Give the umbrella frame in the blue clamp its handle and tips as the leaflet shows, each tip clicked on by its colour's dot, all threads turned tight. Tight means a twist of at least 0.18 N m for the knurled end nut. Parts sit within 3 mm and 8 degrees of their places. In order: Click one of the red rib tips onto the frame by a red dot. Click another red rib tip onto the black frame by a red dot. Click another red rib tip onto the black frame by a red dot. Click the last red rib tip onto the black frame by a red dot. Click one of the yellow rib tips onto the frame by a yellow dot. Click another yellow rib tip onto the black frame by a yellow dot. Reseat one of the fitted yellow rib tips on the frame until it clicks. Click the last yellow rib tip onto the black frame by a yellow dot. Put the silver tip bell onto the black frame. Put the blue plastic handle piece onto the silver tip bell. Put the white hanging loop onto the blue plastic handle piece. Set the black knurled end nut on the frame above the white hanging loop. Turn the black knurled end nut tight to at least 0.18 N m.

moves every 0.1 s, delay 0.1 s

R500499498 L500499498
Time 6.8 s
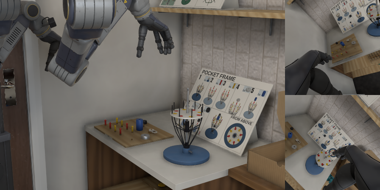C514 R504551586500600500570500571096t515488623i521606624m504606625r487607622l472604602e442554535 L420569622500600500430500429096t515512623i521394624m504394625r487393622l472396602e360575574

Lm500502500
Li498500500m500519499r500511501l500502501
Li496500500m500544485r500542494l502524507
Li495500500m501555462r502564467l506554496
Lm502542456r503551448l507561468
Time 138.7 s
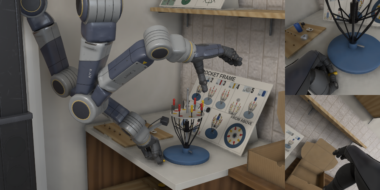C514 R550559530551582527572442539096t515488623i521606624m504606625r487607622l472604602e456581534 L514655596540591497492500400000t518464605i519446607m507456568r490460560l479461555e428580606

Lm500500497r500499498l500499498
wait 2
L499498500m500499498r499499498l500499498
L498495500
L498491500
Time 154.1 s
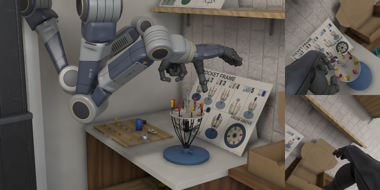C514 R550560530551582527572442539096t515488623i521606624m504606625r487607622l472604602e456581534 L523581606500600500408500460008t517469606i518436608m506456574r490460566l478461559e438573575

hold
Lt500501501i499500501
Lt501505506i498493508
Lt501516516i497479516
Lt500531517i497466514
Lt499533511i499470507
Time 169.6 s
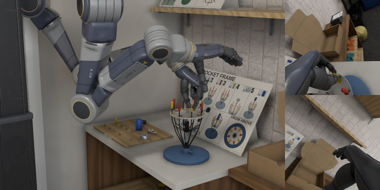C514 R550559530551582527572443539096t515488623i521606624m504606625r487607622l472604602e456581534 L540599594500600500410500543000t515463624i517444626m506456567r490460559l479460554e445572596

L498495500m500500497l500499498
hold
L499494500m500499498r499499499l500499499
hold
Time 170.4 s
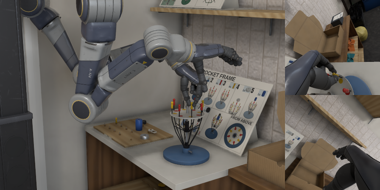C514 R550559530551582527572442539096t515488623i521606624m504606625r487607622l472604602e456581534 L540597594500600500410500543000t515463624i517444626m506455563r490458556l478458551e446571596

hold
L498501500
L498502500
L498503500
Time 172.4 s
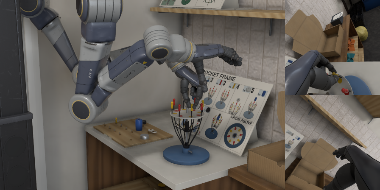C514 R550559530551582527572442539096t515488623i521606624m504606625r487607622l472604602e456581534 L540599594500600500410500543000t516463624i517444625m506455563r490457556l478458551e446572596

L498500500t500503500i500497500
L498494500t500504500i500497499
L498488500t499496499i500507498m500501511r500502510l501503508
L499485500t501482494i503521492m500501509r500502508l501503506
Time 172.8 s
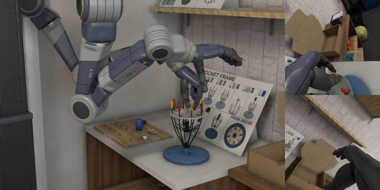C514 R550560530551582527572443539096t515488623i521606624m504606625r487607622l472604602e456581534 L540597594500600500410500543001t516465624i517442625m506456565r490458558l478459553e446571596

L499487500t503470487i505531485m500500504r500501504l501501503
L499492500t503474488i504526486m500500497r500500497l501500498
L499498500m500500497r500500497
L499502500t503505503i498495503m500500505r500501504l500501504
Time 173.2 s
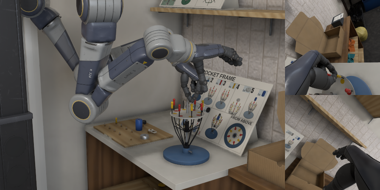C514 R550559530551582527572442539096t515488623i521606624m504606625r487607622l472604602e456581534 L540594594500600500410500543000t512457622i518452623m506456568r490459561l479460556e447571596

L499503500t504502503i499497503
L499503500t504500502i499499501m500500505r500500505
L498504500t502497500i500504499
L498505500t502487495i502514494m500500498r500499499l500499498
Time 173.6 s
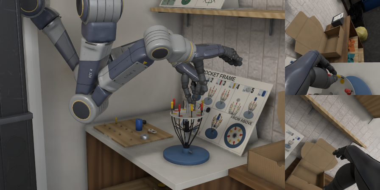C514 R550559530551582527572442539096t515488623i521606624m504606625r487607622l472604602e456581534 L540595594500600500410500543000t514460624i517448625m506456574r490460566l479461560e447571596

L498507500t501493498i501507498m500500497r500500497
L498509500i501506498r500500497
L498511500t502494498r500500498l501500499
hold
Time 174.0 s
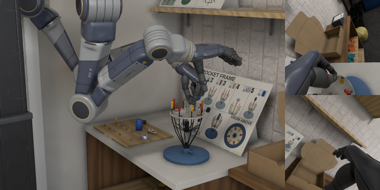C514 R549559530551582527572442539096t515488623i521606624m504606625r487607622l472604602e456581534 L540597594501600500410501543000t513459624i517450625m506456571r490460563l478460558e446571596

hold
hold
L496497501
L492487504501499501500t502494498
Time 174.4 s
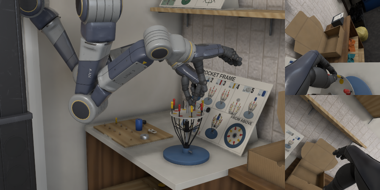C514 R550560530551582527572442539096t515488623i521606624m504606625r487607622l472604602e456581534 L540596594500600500410500543000t514458624i517450625m506456571r490460563l479460557e446571597

L480481513501495500500t502499499i501502499r500500501
L466481522500492499500t501506500i499494500m500500502r500500502l500500501
L456486529500490500500t501510501i498487501m500500503l500500502e475515500
L455491530500490500500t501509501i498489500r500500502
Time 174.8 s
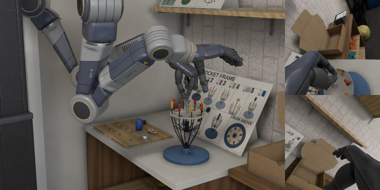C514 R550560530551582527572443539096t515488623i521606624m504606625r487607622l472604602e456582534 L530590601501600500406501535000t514461623i517447625m506457572r490460564l479460558e439576597

L464495524500492501500r500500502
L475497517500494501500
L488498509
L496499503
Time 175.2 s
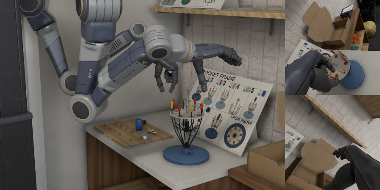C514 R549559531551582527572442539096t515488623i521606624m504606625r487607622l472604602e456582533 L517588610501600500403500524006t515469624i515438625m506456574r490460566l479460559e432579598

hold
hold
L499500500500499500500
L499501504
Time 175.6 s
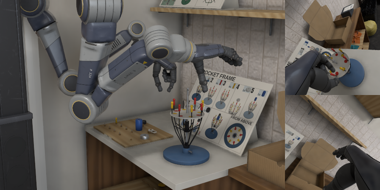C514 R550559530551582527572442539096t515488623i521606624m504606625r487607622l472604602e456582534 L517588610500600500403500524007t515469624i515438625m506456574r490460566l479460559e432579598

L500503510500498500500
L501506517500497499500
L501509523500496499500e498501511
L500512530500495499500e496501515
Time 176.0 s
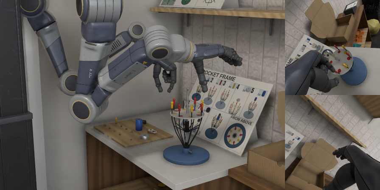C514 R550560530551582527572442539096t515488623i521606624m504606625r487607622l472604602e456582533 L518591619501600500402501519007t515469624i515438625m506456574r490460566l479460559e432579600

L499515537500494500500e496500515
L497517543501492499500e495500516
L494520549501491499500e493501517
L490523553500490499500e491501518
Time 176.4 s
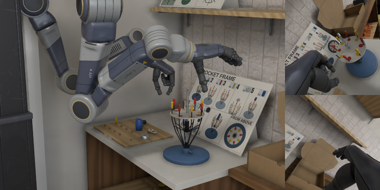C514 R550559531551582527572442539096t515488623i521606624m504606625r487607622l472604602e456582534 L516599638501600501400501507007t515469624i515438625m506456574r490460566l479460559e430579607

L485524555500489499500e489501518
L479526557500488499500e487501517
L474528558500488500500e485501517
L469530557500487500500e484501516
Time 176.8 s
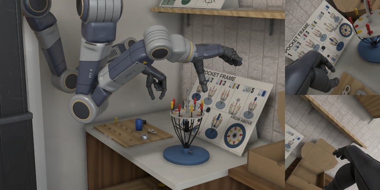C514 R550559531551582527572442539096t515488623i521606624m504606625r487607622l472604602e456582533 L509610661501600500400501492007t515469624i515438625m506456574r490460566l479460559e424580615

L465530554501486500500e483501513
L461529550501486500500e482501511
L458528546500487500500e483500510
L457527541500487500500e484500508
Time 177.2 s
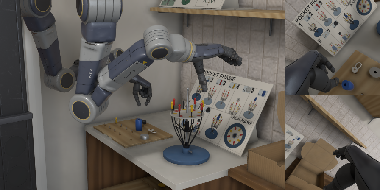C514 R549559531551582527572442539096t515488623i521606624m504606625r487607622l472604602e456582534 L493623683501600500404501471007t515469624i515438625m506456574r490460566l479460559e417580620

L458525535500488500500e484501506
L460523529500489500500e485501505
L463520523500490501500e488500503
L468516517500492501500e490500502
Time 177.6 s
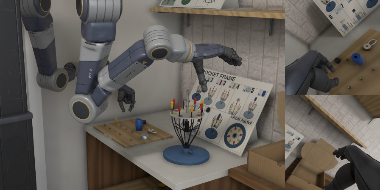C514 R549559531551582527572442539096t515488623i521606624m504606625r487607622l472604602e456582534 L475633697501600500410500456007t515469624i515438625m506456574r490460566l479460559e410580622

L475513513501494501500e492500501
L482509508501495501500e494500501
L490504504500497500500
hold
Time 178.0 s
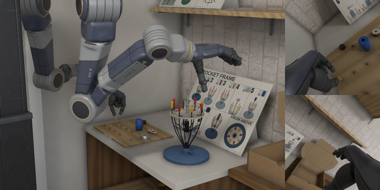C514 R549559531551582527572442539096t515488623i521606624m504606625r487607622l472604602e456581534 L467638701500600500414500449007t515469624i515438625m506456574r490460566l479460559e408580622

L499499500
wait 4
L500499498
L501499498
hold
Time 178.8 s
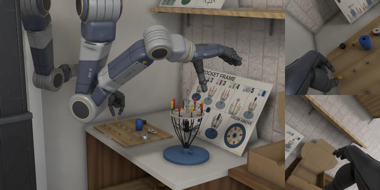C514 R549559531551582527572442539096t515488623i521606624m504606625r487607622l472604602e456581534 L467638701500600500414500449007t515469624i515438625m506456574r490460566l479460559e408580622

L500499499
hold
hold
L497506499
L496514499
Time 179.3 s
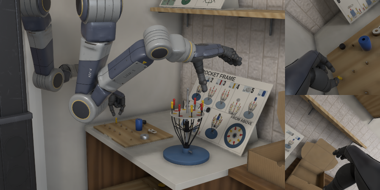C514 R549559531551582527572442539096t515488623i521606624m504606625r487607622l472604602e456581534 L467639701500600500414500449007t515469624i515438625m506456574r490460566l479460559e408580622

L497516500
L499513500
L500508499
hold
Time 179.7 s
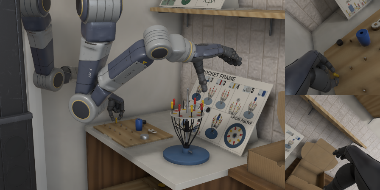C514 R549559531551582527572442539096t515488623i521606624m504606625r487607622l472604602e456581534 L467645701500600500414500449007t515469624i515438625m506456574r490460566l479460559e408580623

L499499499
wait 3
Lt500494500i500504500
L500500499
Lt500494500i500504500
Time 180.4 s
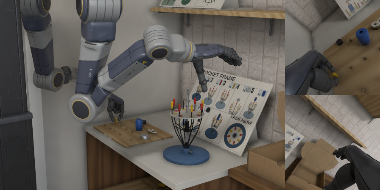C514 R549559531551582527572442539096t515488623i521606624m504606625r487607622l472604602e456581534 L466645701500600500414500449001t515465625i516440625m506456574r490460566l479460559e408580623

Lt500495500i500504500
Lt500495500i500504500
Lt500497499i500502499
Lt501492497i501507497m500500498r500500498l500500499
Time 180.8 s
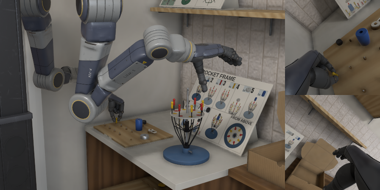C514 R549559531551582527572442539096t515488623i521606624m504606625r487607622l472604602e456581534 L467645701500600500414500449000t515462625i516442626m506456574r490460566l479460559e408580623

Lt501487495i502513495m500500497r500500497l500500497
Lt502486495i503514495m500500497
Lm500500497r500500497
Lm500500497r500500497l501499498
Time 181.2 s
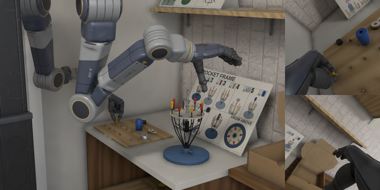C514 R549559531551582527572442539096t515488623i521606624m504606625r487607622l472604602e456581534 L467645701500600500414500449000t515461624i517443625m506456571r490460563l479460557e408580623

Lm500500497l501499498
Lm500500497r500500497l501499498
L500495499m500500497l500500498
L500487499m500500497r500499497l500500498
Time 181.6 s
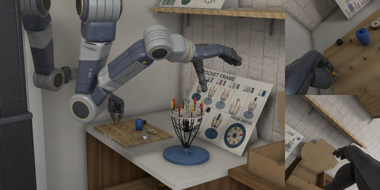C514 R549559531551582527572442539096t515488623i521606624m504606625r487607622l472604602e456581534 L466645701500600500414500449000t515461624i518443625m506456567r490460560l479459554e408580623

L501476498
L503463495m500500497r500499498l500499498
L510459488
L519463477m500499498r499499498
